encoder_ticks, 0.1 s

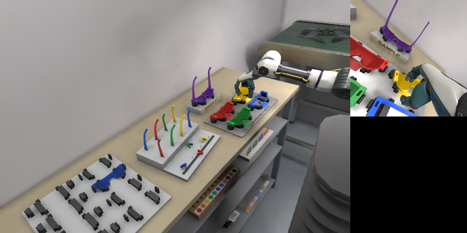R joints 9 41 85 35 -59 10, 484 -507 53, 0 0 -100, 98 -20 0, 42, tips 15 18 124, 23 73 125, 6 76 126, -10 41 66, -21 39 59. Torso joints 433. Base. Camera 190 590 697, 46 -69 -56, -86 -50 -9
2155,2519,3020,2444,1372,2162,42,15,18,124,23,73,125,6,76,126,-10,41,66,-21,39,59,433,0,0,2048

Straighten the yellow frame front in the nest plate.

2156,2535,2988,2472,1396,2139,43,15,18,124,24,75,126,6,76,125,-10,41,66,-21,39,59,433,0,0,2048
